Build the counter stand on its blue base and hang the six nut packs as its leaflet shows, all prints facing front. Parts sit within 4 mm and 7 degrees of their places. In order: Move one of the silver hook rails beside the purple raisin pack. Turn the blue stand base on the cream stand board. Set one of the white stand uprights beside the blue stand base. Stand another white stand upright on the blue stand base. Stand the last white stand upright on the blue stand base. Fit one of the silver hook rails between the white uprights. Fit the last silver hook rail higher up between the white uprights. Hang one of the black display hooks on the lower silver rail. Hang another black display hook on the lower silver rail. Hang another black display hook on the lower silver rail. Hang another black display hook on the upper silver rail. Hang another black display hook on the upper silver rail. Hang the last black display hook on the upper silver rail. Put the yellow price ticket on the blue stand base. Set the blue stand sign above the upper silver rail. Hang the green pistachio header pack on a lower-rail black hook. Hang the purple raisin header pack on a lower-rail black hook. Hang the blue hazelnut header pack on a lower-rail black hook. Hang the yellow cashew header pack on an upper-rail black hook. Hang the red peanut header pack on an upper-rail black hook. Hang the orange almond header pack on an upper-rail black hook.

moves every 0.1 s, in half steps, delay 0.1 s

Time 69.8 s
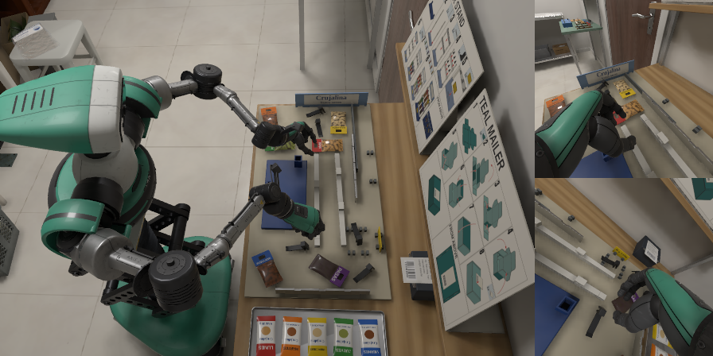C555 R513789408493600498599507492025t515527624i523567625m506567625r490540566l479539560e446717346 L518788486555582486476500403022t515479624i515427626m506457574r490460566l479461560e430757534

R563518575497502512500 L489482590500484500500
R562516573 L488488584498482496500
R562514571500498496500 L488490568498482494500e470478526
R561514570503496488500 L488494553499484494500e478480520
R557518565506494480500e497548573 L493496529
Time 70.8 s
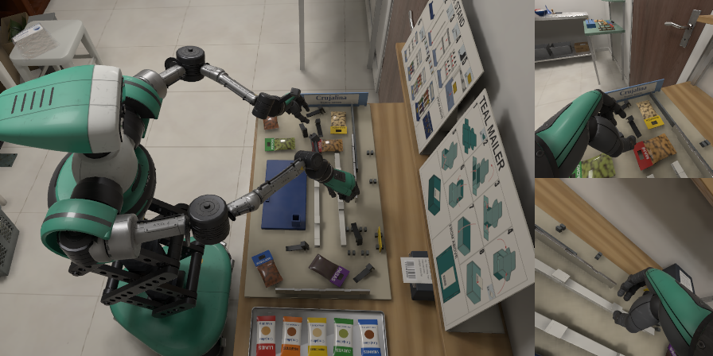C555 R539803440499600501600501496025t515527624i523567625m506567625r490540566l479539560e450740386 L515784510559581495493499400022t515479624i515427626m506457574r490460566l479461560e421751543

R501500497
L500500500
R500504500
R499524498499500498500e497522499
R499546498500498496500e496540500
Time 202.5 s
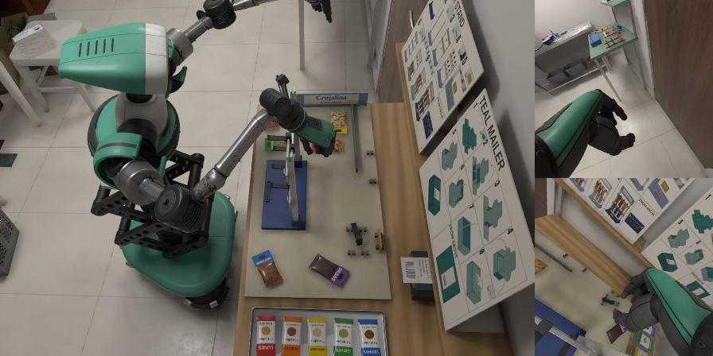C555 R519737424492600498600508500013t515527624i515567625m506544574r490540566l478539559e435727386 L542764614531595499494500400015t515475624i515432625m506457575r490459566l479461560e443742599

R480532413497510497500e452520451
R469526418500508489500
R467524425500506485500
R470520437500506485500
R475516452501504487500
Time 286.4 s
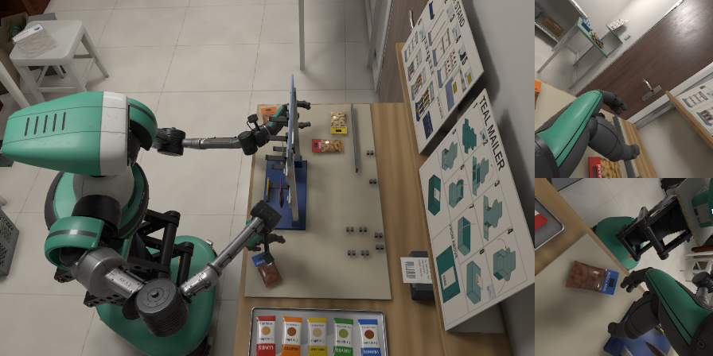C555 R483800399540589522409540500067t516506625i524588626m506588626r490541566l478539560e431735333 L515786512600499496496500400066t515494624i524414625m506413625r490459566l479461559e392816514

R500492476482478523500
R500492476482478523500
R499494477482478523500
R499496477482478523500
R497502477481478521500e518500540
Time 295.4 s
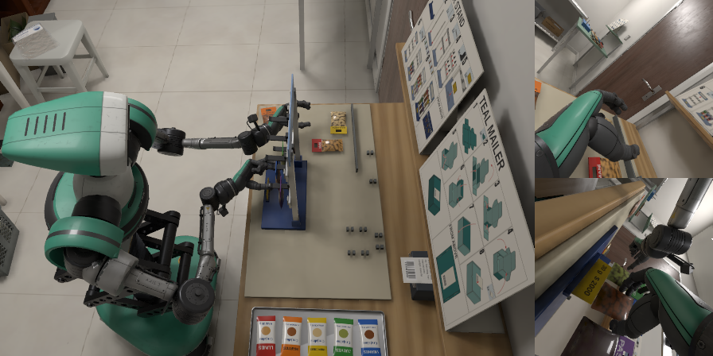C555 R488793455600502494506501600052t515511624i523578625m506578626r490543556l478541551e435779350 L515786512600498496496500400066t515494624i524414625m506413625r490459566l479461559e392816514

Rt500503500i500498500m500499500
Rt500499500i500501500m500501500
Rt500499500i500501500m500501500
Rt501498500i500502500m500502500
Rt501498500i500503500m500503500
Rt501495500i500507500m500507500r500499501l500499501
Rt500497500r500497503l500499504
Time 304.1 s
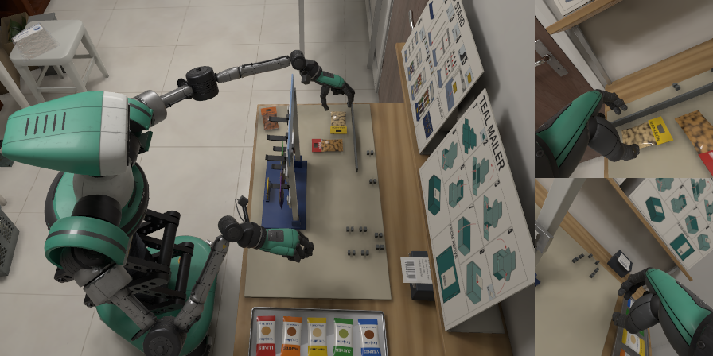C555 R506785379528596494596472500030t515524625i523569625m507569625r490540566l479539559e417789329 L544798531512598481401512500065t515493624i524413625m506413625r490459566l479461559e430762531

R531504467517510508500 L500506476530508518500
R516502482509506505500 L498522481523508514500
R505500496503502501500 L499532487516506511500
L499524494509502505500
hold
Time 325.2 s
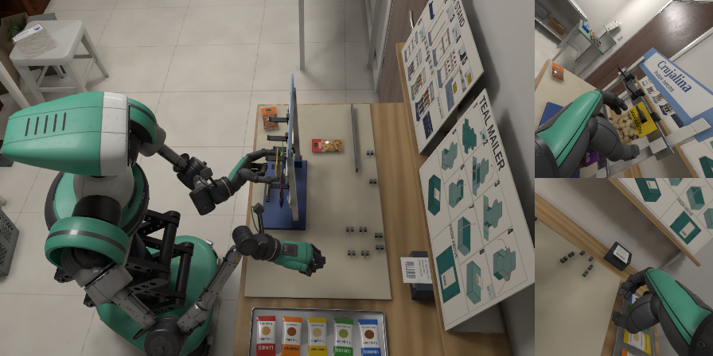C555 R509786376526597499597474495030t515524625i523569625m507569625r490540566l479539559e418790330 L488756437600499494494497400066t515494624i524413626m507413625r490460566l479460559e418812474

L452498505
L448500505
L460500502
hold
hold
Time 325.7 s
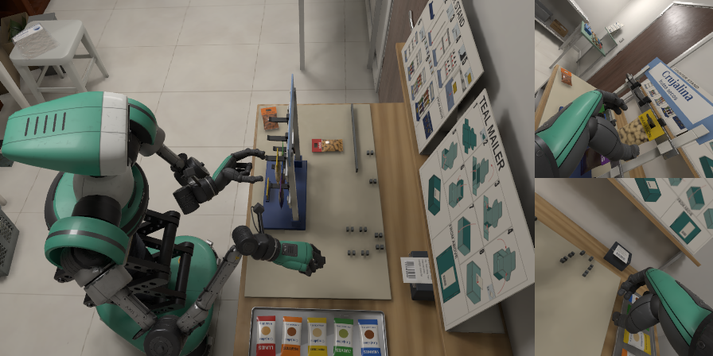C555 R509786376526597499597474495030t515524625i523569625m507569625r490540566l479539559e418789330 L478756437600500494494497400066t515494624i524413626m507413625r490460566l478461560e415814475

L500500500
hold
R490488491498498496500 L503502512501500497500
R473470477495496493500 L510504533500500491500
R457454462497500493500 L516508552499498487500e495506559
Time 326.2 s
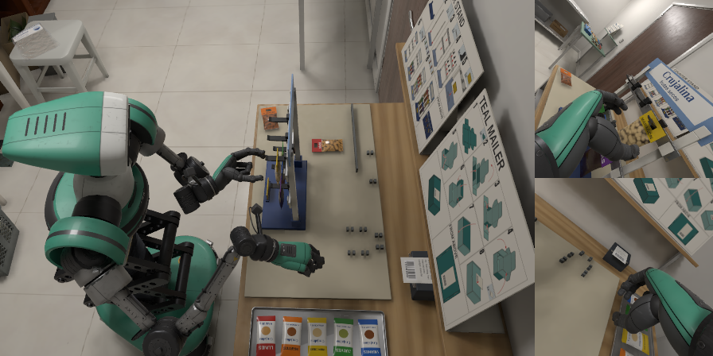C555 R505782373529596497596471497030t515524625i523569625m507569625r490540566l479539559e416789327 L480756442600495494494498400066t515494624i524413626m507413625r490460566l478461560e414815478

R447440449504506494500 L520510561501498487500
R446434445506506499500 L523512568503498486500
R444436446504502505500 L525512577502500484500e457514567
R448440455501498506500 L526512585500502485500e449512572
R454450465499496507500 L525516594500504485500e451498593
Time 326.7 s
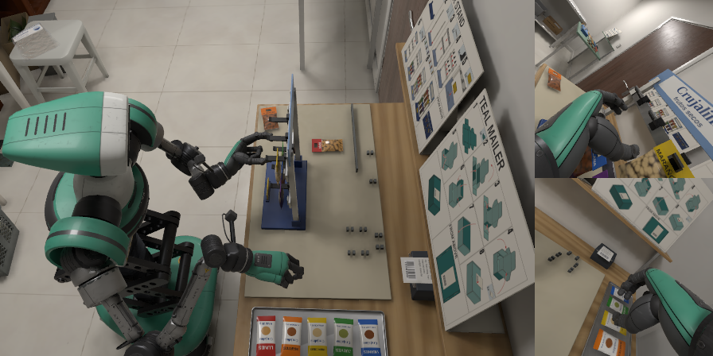C555 R491765360528596499596472494030t515524625i523569625m507569625r490540566l479539559e409783317 L487759463598481494494499400066t515494624i524413626m507413625r490460566l478461560e406817498

R468466477498496505500 L527516602503510486500e450482611
L528514605502514490500e443466619
R497496499 L534510603502514499500e448460601
L542504597501510506500e455478557
L549504588501502513500e472504510
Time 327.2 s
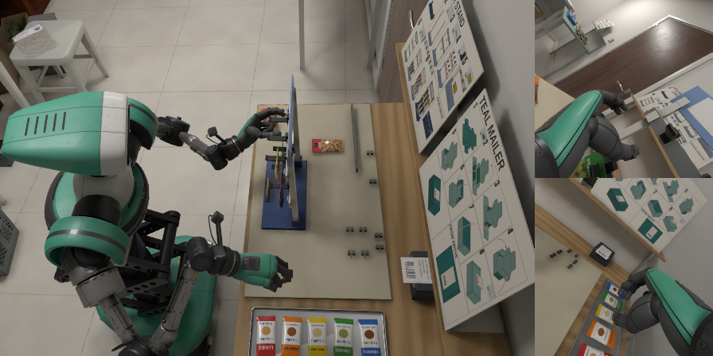C555 R488762358526596499596473496030t515524625i523569625m507569625r490540566l479539559e408781315 L497762490596478483483501401066t515494624i524413626m507413625r490460566l478461560e392810524

L555502581501494517500e498502496
L558502573497490519500e524490500
L557498567498488520500e538484503
L553500558498488520500e544486501
L547500547497488519500
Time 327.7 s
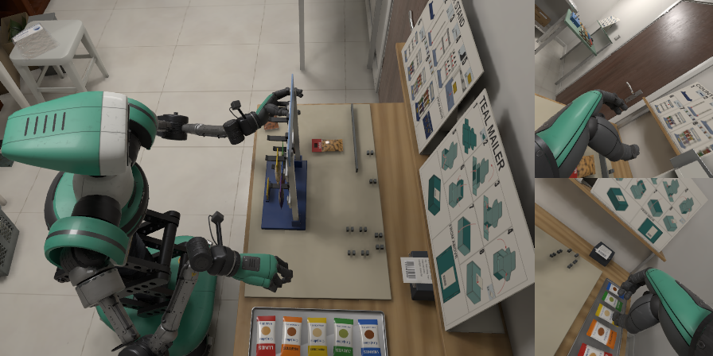C555 R488762358526596499596474496030t515524625i523569625m507569625r490540566l479539559e408781315 L510763507599493490490498401066t515494624i524413626m507413625r490460566l478461560e398808525

L533498531499492513500
L515498513501496506500
hold
hold
hold
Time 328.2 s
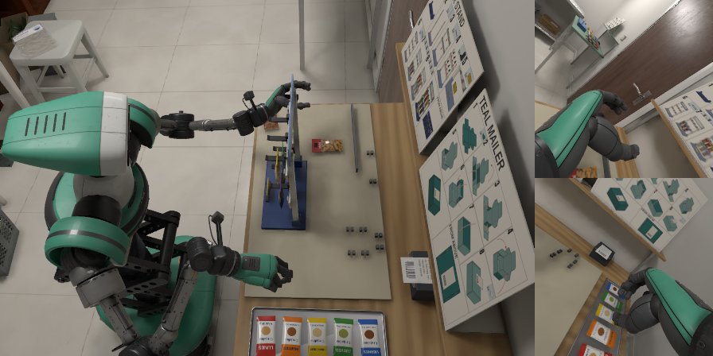C555 R488762357526596499596474496030t515524625i523569625m507569625r490540566l479539559e408781315 L515763511600499494494497400066t515494624i524413626m507413625r490460566l478461560e402807524

B502504500
B506514500
B512529500
B517541500
B520548500
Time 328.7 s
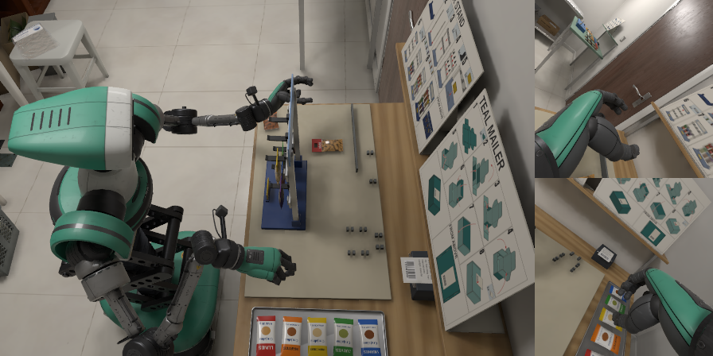C555 R493763367527596500596473495030t515524625i523569625m507569625r490540566l479539559e413781326 L519762521600499494494498400066t515494624i524413626m507413625r490460566l478461560e407807535

B521549500
B519544500
B515534500
R497500493 B508520500
hold
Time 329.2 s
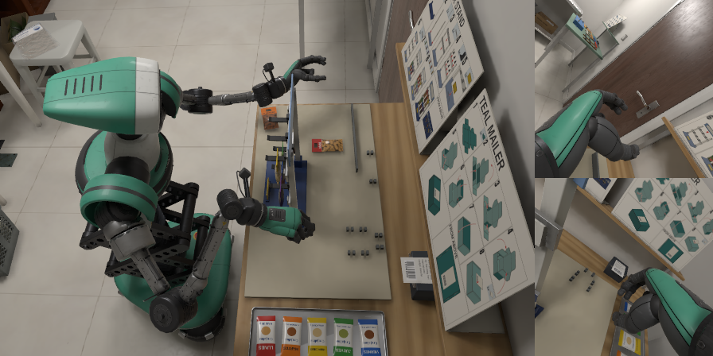C555 R504763390526597498596474496030t515524625i523569625m507569625r490540566l479539559e423781347 L531764544600499494494497400066t515494624i524413626m507413625r490460566l478461560e417807556

hold
L494492492
hold
hold
hold
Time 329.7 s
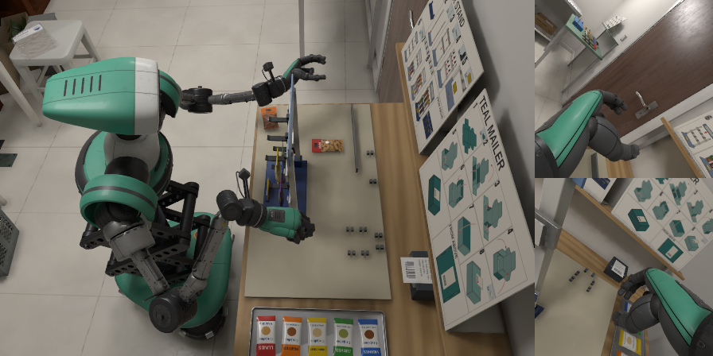C555 R503763389526596499596474496030t515524625i523569625m507569625r490540566l479539559e423781346 L530763543600499494494497400066t515494624i524413626m507413625r490460566l478461560e417807555

hold
hold
hold
hold
L501504497508508499500t500501500i500499500m500499500
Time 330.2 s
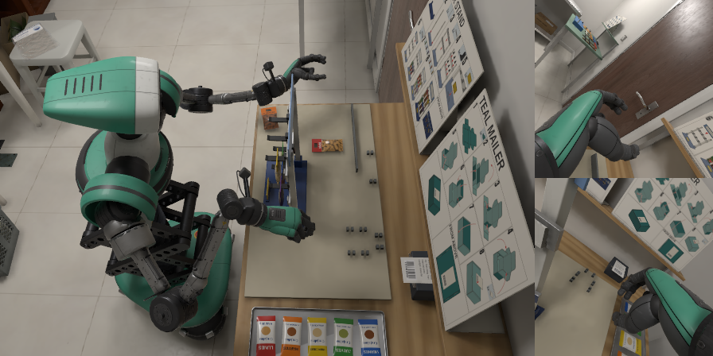C555 R503763389526596499596474496030t515524625i523569625m507569625r490540566l479539559e423781347 L530763542600499494494497400066t515494624i524413626m507413625r490460566l478461560e417807555

L500508491517516499500
L500512489522522499500
L500512489523526499500
L502512488525526498500
L501514487527526497500e467468540
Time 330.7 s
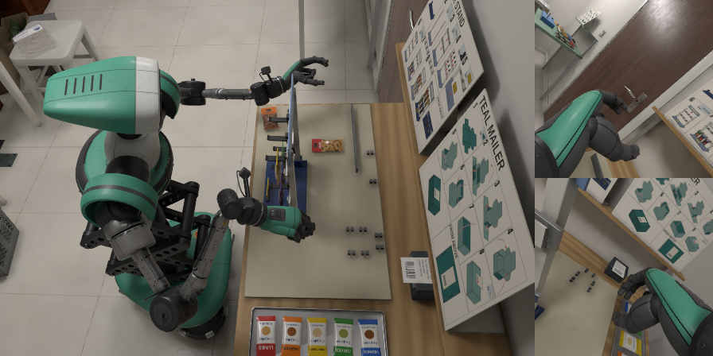C555 R503763389526596499596474496030t515524625i523569625m507569625r490540566l479539559e423781347 L530766539597501474474517405067t515494624i524412626m507413625r490460566l478461560e408802564

L502514488527528497500e471466539
L502512488525528498500
L503512488525526498500e480488515
L503512488525526498500e483492507
L503512486525526498500
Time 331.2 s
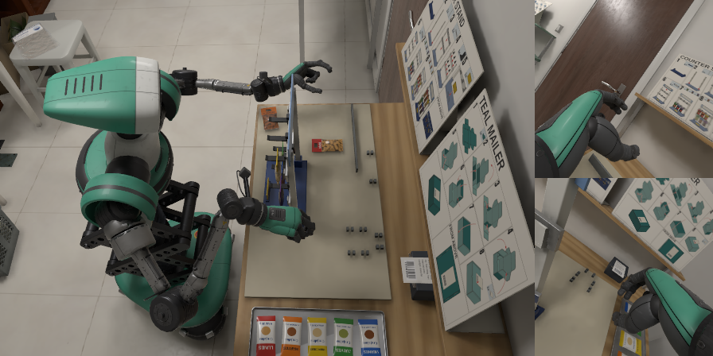C555 R503763389526596499596474496030t515524625i523569625m507569625r490540566l479539559e423781347 L530770534587508452453540422067t515494624i524412626m507413625r490460566l478461560e402796571

L502510488527526497500
L503512488527526497500
L503512486525526498500
L503510486525526498500
L503510488525526498500
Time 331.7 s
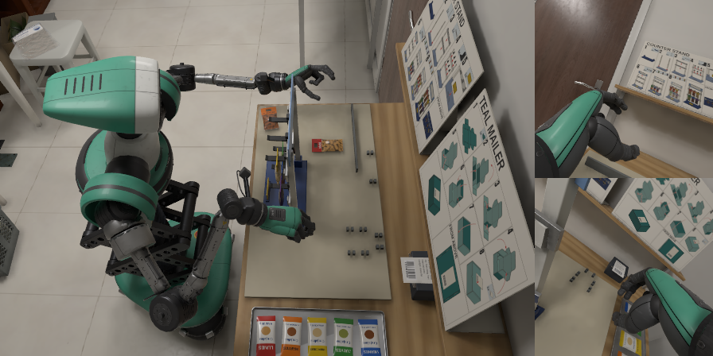C555 R503763389526596499596474496030t515524625i523569625m507569625r490540566l479539559e423781347 L531773530574520435438559448067t515494624i524412626m507412625r490460566l478461560e401793574

L503510488525526498500
L503510486528526499500
L503510486528526499500
L505510487525526498500
L505510487525526498500
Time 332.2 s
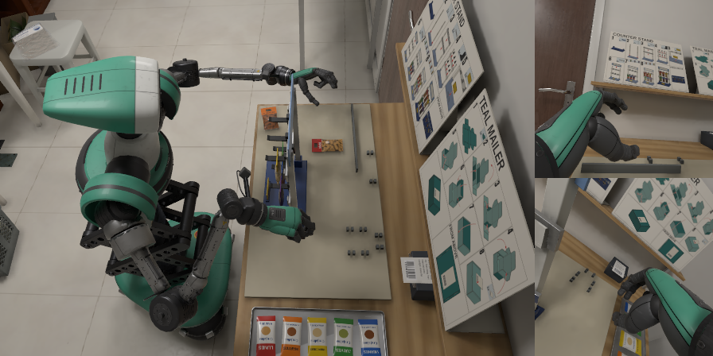C555 R503763389526596499596474496030t515524625i523569625m507569625r490540566l479539559e423781347 L531777526557536426430569481067t515494624i524412626m507412625r490460566l478461560e407789575

L503512486525526498500
L503510486525526498500e533492496
L504510485525526498500e536492493
L504510485528526499500e538486492
L504508483527526497500e538484492
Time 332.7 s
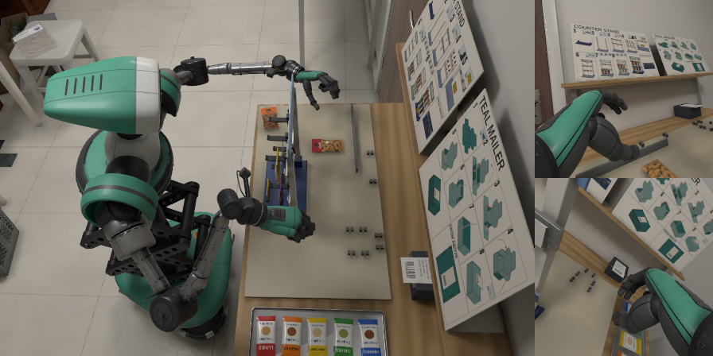C555 R503762389526596499596474496030t515524625i523569625m507569625r490540566l479539559e423781347 L532781521537556426432571520067t515494624i524412626m507412625r490460566l478461560e416786573

L502510484525526498500e541486489
L504510483525526498500
L504508483525526498500
L504510483526526500500
L504510483527526497500
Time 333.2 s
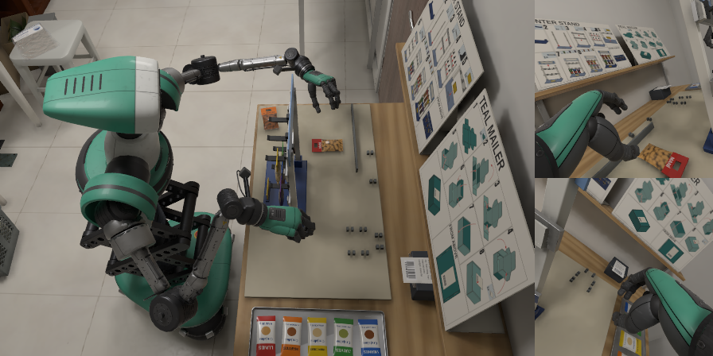C555 R503763389526596499596474496030t515524625i523569625m507569625r490540566l479539559e423781347 L532785516521573435443563552067t515494624i524412626m507412625r490460566l478461560e428782569

L504510483527526497500
L503510481525524498500
L503510481525524498500
L503510481527526497500
L503510481528526499500
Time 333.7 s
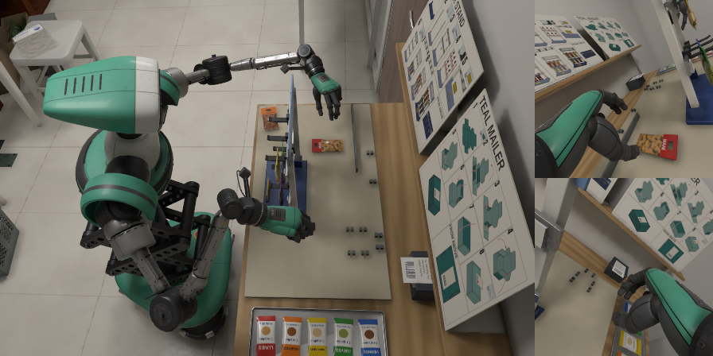C555 R503763389526596499596474496030t515524625i523569625m507569625r490540566l479539559e423781347 L533788512510586449459550576067t515494624i524412626m507412625r490460566l478461560e439777563

L502510480526526500500
L502510480525526498500
L502510480527526497500
L502512480527526497500
L502516480525526498500
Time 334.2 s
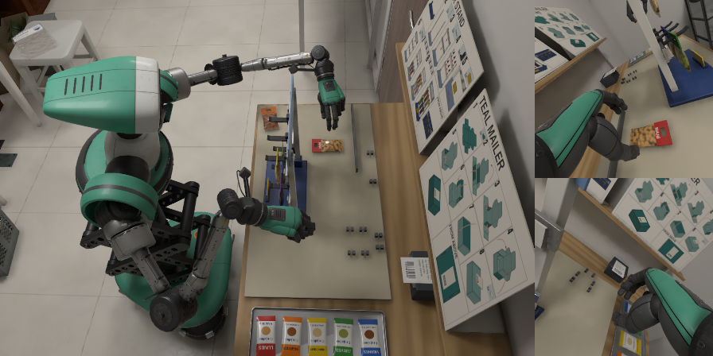C555 R503763389526596499596474496030t515524625i523569625m507569625r490540566l479539559e423781347 L533793507502596473483527595067t515494624i524412626m507412625r490460566l478461560e450770553

L502518480525526498500
L502522480525526498500
L500530480525524498500
L500538485521520498500
L500538489514514498500
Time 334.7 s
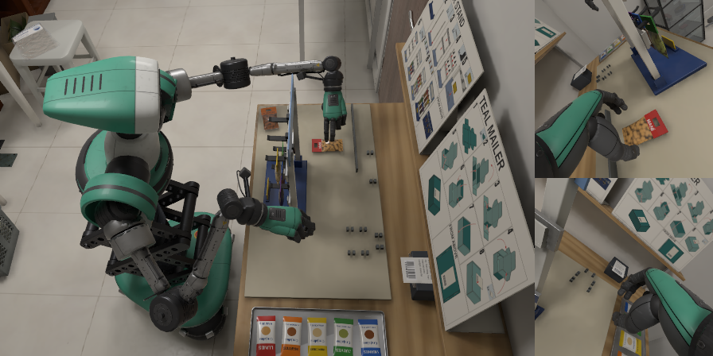C555 R503763388526596499596474496030t515524625i523569625m507569625r490540566l479539559e423781347 L533801503500600495505505600067t515494624i524412626m507412625r490460566l478461560e457766543

L499524494
L499508498503502501500
hold
L500498500
hold
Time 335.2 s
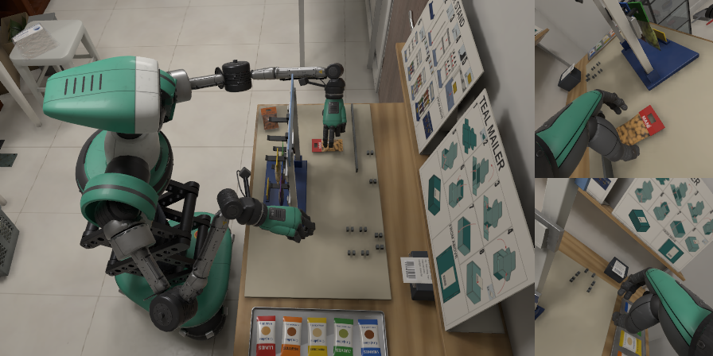C555 R503763389526596499596474496030t515524625i523569625m507569625r490540566l479539559e423781347 L533803502500600497507503600067t515494624i524412626m507412625r490460566l478461560e458766541

L500502500
L502524495499498498500
L502546490501496497500
L501550493
L499540498
L500524500
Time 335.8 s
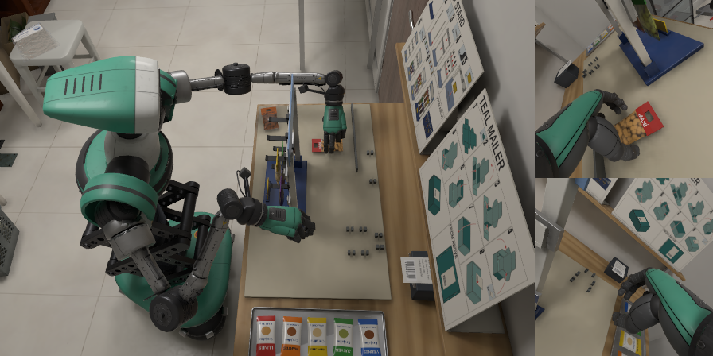C555 R503763389526596499596474496030t515524625i523569625m507569625r490540566l479539559e423781347 L534813501501600497505503600067t515494624i524412626m507412625r490460566l478461560e457770540

hold
L498504501
Lt500499500
hold
Lt501497500i500501500m500503500
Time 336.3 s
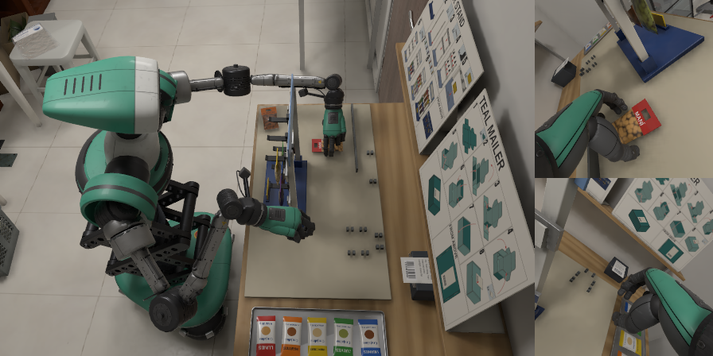C555 R503763389526596499596474496030t515524625i523569625m507569625r490540566l479539559e423781347 L534814501501600498505502600067t514495624i524413626m507413625r490460566l478461560e457770540

Lt500495500i500503500m500505500
hold
Lt500494500i500503500m500505500
Li500503500m500505500
Li500504500m500505500
Lt501499501m500505500
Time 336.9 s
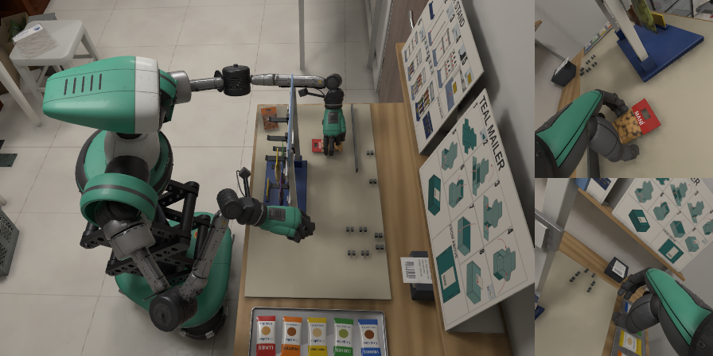C555 R503763389526596499596474496030t515524625i523569625m507569625r490540566l479539559e423781347 L534814501501600498505502600060t514493624i524417626m507419626r490460566l478461560e457770540

Li500504500m500506500
Lt501499500i500505500m500505500
Lt501501500i500505500m500506500
Li500506500m500501500
Li500506500
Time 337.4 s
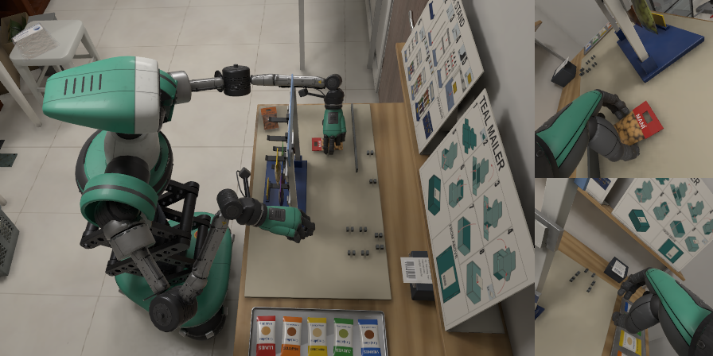C555 R503763388526596499596474495030t515524625i523569625m507569625r490540566l479539559e423781347 L534814501501600498505502600055t515495625i524424626m507425626r490460566l478461560e457770540

Li500507500
Li500507500
Li500508499
Lt500495500i499505499m500503499r500500499
Lt501490500i499506499m500505499r500500497l500500498
Lt501486499i499506498m499506498l501500497
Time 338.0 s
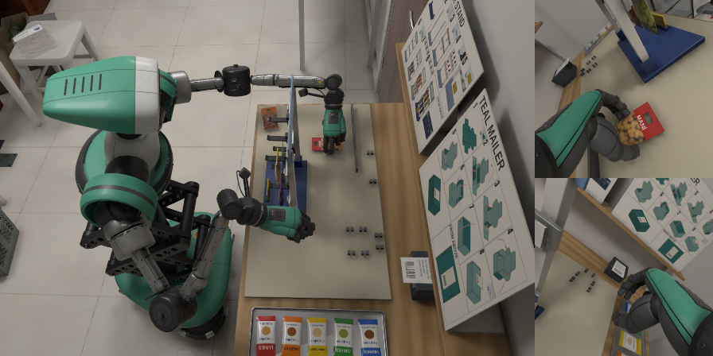C555 R503762388526596499596474496030t515524625i523569625m507569625r490540566l479539559e423781347 L534814501501600497505503600053t514495624i524427626m507427625r490460565l478461559e457770540

L501498502t501487500r500500497
L501472502t501486499i499508498m500506498r500500497l501499497
L500442500499498498500m500506499r500500497
L497438499495494498500
L493456499489490500500t501487500i499508499r500500497l500500498
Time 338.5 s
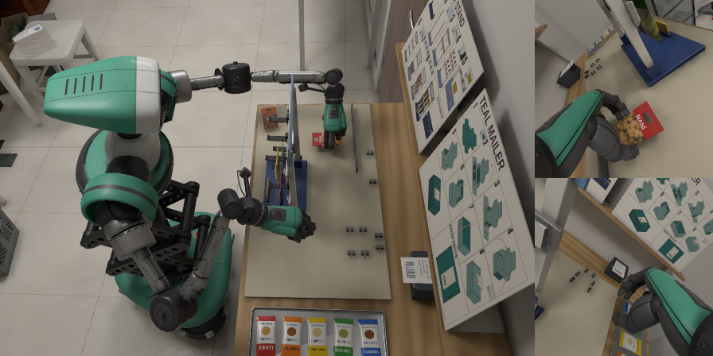C555 R503762389526596499596474496030t515524625i523569625m507569625r490540566l479539559e423781347 L534804501502600495502505600052t515494624i524428625m506427625r490460561l479460555e456768542

L490472502484482503500
L486482504477476503500
L484488503475472502500r500499498l500499498
L482488504475472502500
L483490505477472501500
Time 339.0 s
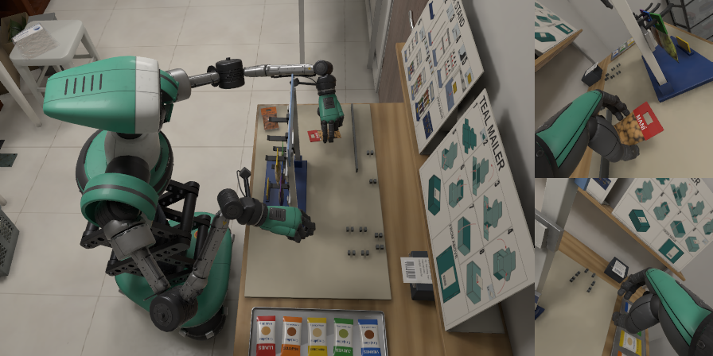C555 R503763389526596499596474496030t515524625i523569625m507569625r490540566l479539559e423781347 L530800501503597477481523595052t514494624i524428626m506428625r490459557l478459552e448774554

L485492505476470500500r499499499l500499499
L485492505478470499500
L483492505478470499500
L481494506478470499500r500498499
L481496506476472500500
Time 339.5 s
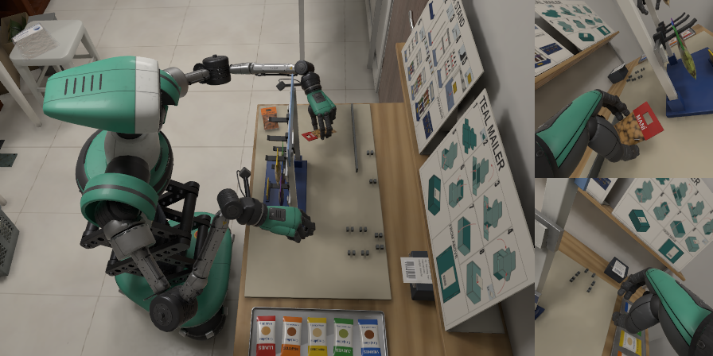C555 R503763389526596499596474496030t515524625i523569625m507569625r490540566l479539559e423781347 L526797502514589457454544577052t514494624i524428626m506428625r490458556l478458551e433779567

L481496506474472500500
L480496504474474500500e443514529
L477496503473476499500
L475498502471476499500
L475498502471476499500
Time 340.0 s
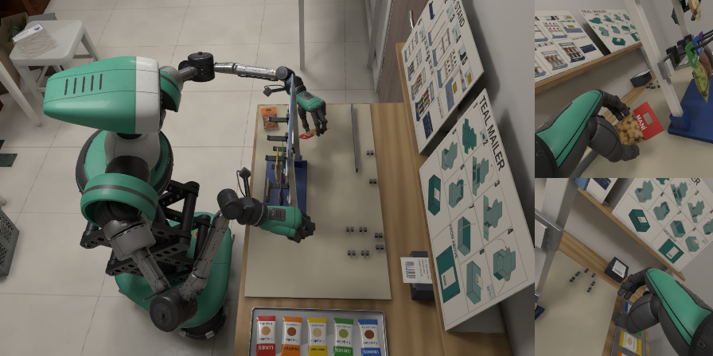C555 R503763389526596499596474496030t515524625i523569625m507569625r490540566l479539559e423781347 L520796502527576440438561550052t514494624i524428626m506428625r490457556l478458551e418782575

L477498501471476499500
L476498500471478499500
L474498500471478499500
L474498500469478498500
L475500498471480499500
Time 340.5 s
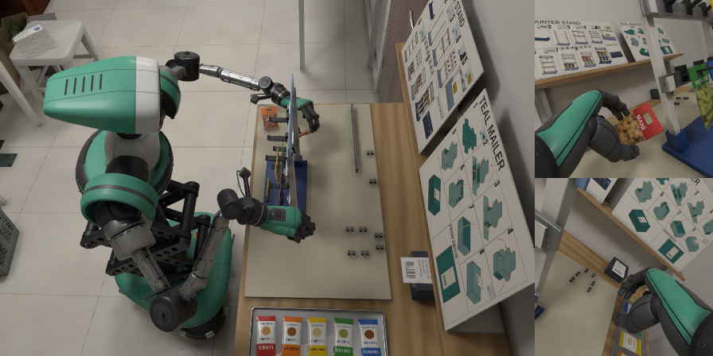C555 R503763389526596499596474496030t515524625i523569625m507569625r490540566l479539559e423781347 L514794503541557429431571516052t514494624i524428626m506428625r490457556l478458551e404786577

L480500498476482500500
L485500500482486499500
L492500501489494500500
L497500499
L499500498500500500500
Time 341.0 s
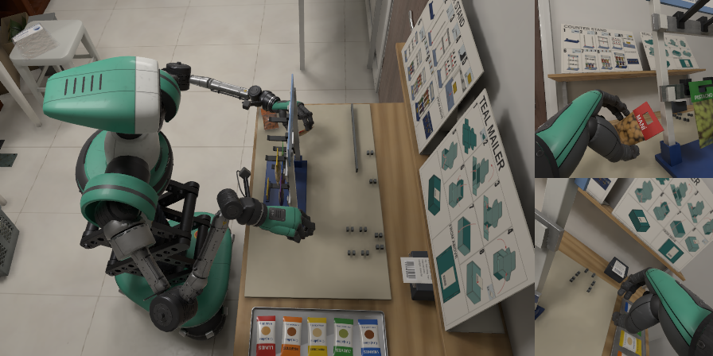C555 R503763389526596499596474496030t515524625i523569625m507569625r490540566l479539559e423781347 L511794502547548426430572503052t514494624i524428626m506428625r490457556l478458551e396793574

hold
hold
B499500500
B491500500
B476500500
B461499501
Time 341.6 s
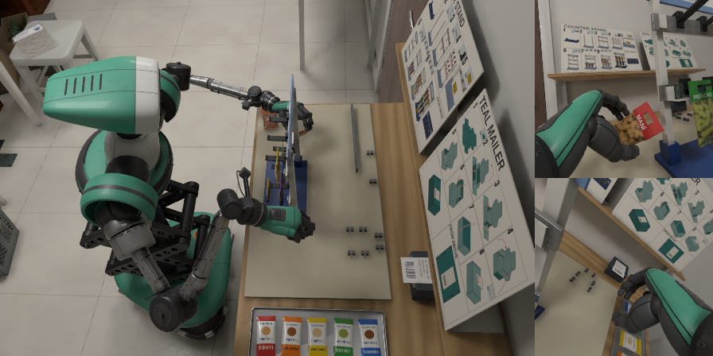C555 R500764389526597499597474496030t515524625i523569625m507569625r490540566l479539559e418781347 L508795503547549427430571503052t514494624i524428626m506428625r490457556l478458551e392793575

B452499501
B451499501
B457500500
B470500500
B487500500
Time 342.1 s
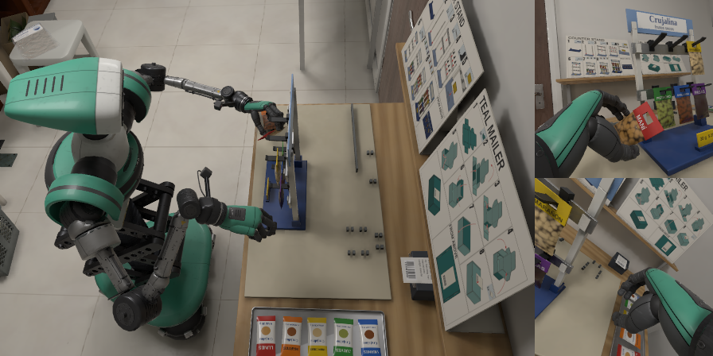C555 R475762390527596499596473496030t515524625i523569625m507569625r490540566l479539559e395781348 L483793504548548427431572503052t514494624i524428626m506428625r490457556l478458551e368793575

hold
L509506500
hold
hold
hold
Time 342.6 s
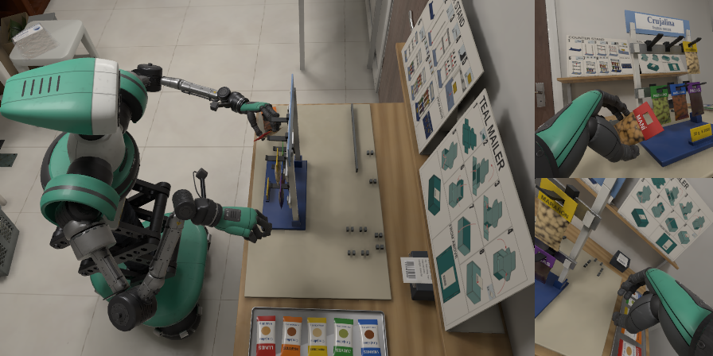C555 R476763390526596499596474496030t515524625i523569625m507569625r490540566l479539559e395781348 L484794504547549427430572503052t514494624i524428626m506428625r490457556l478458551e368793575

hold
hold
hold
hold
L497484493492492501500
